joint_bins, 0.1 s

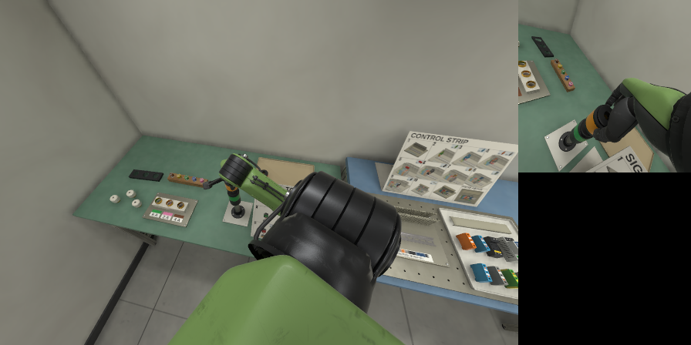R joints -3 24 137 -104 42, 402 -276 301, 1 0 -100, 83 -56 0, 28, tips 15 17 124, 15 74 125, 6 45 62, -10 43 56. Torso joints 866. Base. Head -52 54. Camera 95 -58 852, 36 -46 -81, -79 -61 0

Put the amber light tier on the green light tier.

128 127 127 130 126 34 128 128 128 128 128 128 128 128 128 128 128 128 128 128 128 128 128 128
